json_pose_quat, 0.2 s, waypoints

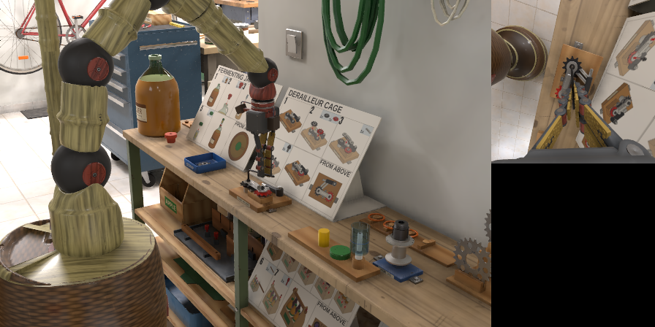R 500 268 95, 0 -1 -100, 76 65 0, 3. Base. Camera 156 -1301 708, 17 92 -35, 98 -19 -1
{"arm": {"position": [0.500, 0.268, 0.095], "rotation": [0.001, 0.421, 0.907, -0.003], "gripper": 0.003}, "base": [0.000, 0.000, 0.000]}

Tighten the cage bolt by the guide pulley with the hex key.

{"arm": {"position": [0.500, 0.268, 0.093], "rotation": [0.004, 0.415, 0.910, -0.004], "gripper": 0.021}}
